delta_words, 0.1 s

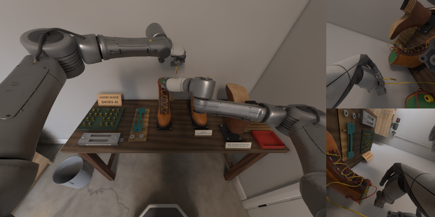R 40 312 559, -8 31 95, -100 0 -9, 6, tips 17 35 122, 19 69 124, 6 47 80, -11 43 72. L 81 248 667, 1 82 57, -98 12 -16, 0, tips 18 -42 124, 20 -57 125, 7 -48 67, -11 -46 60. Base. Head 0 42. Camera 610, 0 67 74, 100 0 0

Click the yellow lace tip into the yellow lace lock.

R left 7 up 16 away 22 open 1t500500501i500500500m500500500r500500500 L left 26 down 12 near 14 tipnear 7 cw 9 tipleft 6t501488496i501508496m500500500r500501501 B500500500
